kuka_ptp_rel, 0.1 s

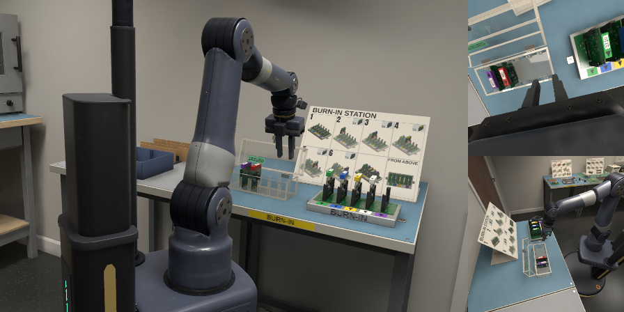R joints -28 18 84 0 64 0, 469 214 147, 21 11 -97, 47 -88 0, 27. Torso joints 417. Base. Camera -360 -769 431, 53 82 -23, 84 -54 4

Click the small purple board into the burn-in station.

PTP_REL {A1 -2.85, A2 2.24, A3 -3.12, A4 -0.22, A5 3.01, A6 2.92}
